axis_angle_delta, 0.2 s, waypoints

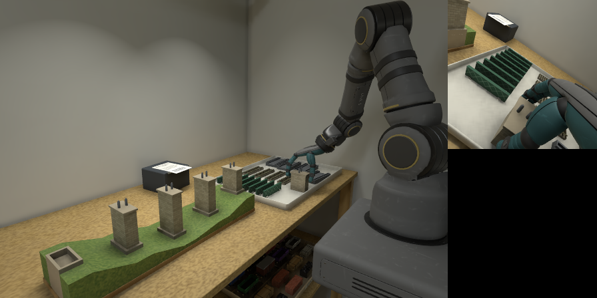R 375 -176 894, 5 27 -96, 100 0 5, 66, tips 13 0 105, 18 78 105, 3 79 105. Base. Camera 6 622 1181, 64 -74 -23, -76 -65 -1

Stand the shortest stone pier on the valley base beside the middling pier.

position: 0.0 0.0 0.0; rotation: -0.77 -0.46 -0.44 0.1; gripper: 6.0; thumb: 0.0 0.3 0.0; index: 0.0 -0.4 0.0; middle: 0.0 -0.4 0.0
base: 0.0 0.0 0.0
